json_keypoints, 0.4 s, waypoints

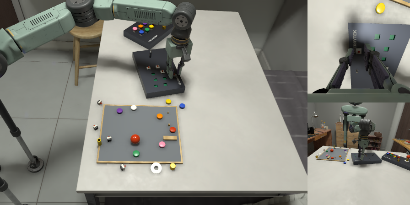R 872 61 63, 0 0 -100, -98 -18 0, 26. Camera 649 -707 789, 13 64 -76, 99 -11 7
{"arm": {"points": [871.5, 61.1, 183.5, 894.5, 64.8, 63.5, 848.8, 56.6, 63.5]}}

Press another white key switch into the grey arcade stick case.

{"arm": {"points": [871.7, 61.3, 177.5, 885.4, 63.6, 57.5, 858.4, 58.3, 57.5]}}
